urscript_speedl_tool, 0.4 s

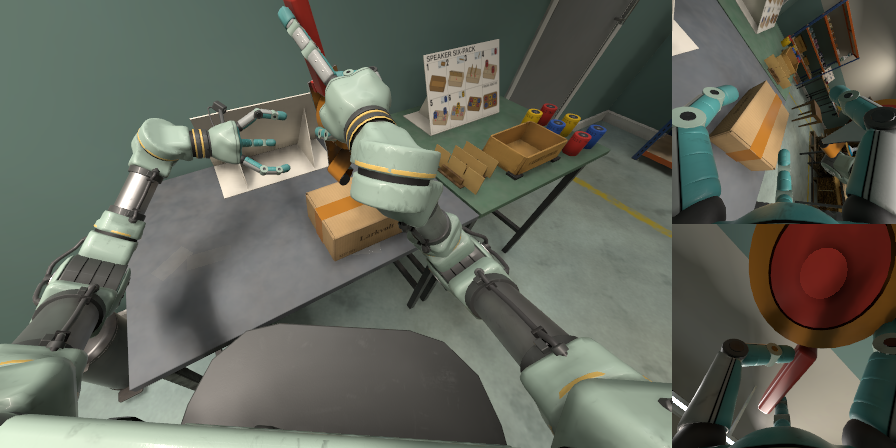R 1 166 438, -24 -3 97, -94 24 -23, 121, tips 0 5 129, 82 52 138, -92 48 135. L -136 358 548, 88 25 41, 23 -97 10, 112, tips 0 64 147, 55 -32 146, -55 -32 147. Base. Head 3 50. Camera 629, 0 77 64, 100 0 0

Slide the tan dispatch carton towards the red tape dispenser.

speedl(in_tool([0.000, 0.000, 0.000, 0.00, 0.00, 0.00]), a=5) # right
rq_move(42) # right
set_thumb([0.000, 0.000, 0.000]) # right
set_index([0.000, 0.000, 0.000]) # right
set_middle([0.000, 0.000, 0.000]) # right
speedl(in_tool([-0.001, 0.002, 0.000, 0.00, 0.00, 0.00]), a=5) # left
rq_move(55) # left
set_thumb([0.000, 0.000, 0.000]) # left
set_index([0.000, 0.000, 0.000]) # left
set_middle([0.000, 0.000, 0.000]) # left
set_base([0.000, 0.000, 0.000])
set_head([0.00, 0.00])
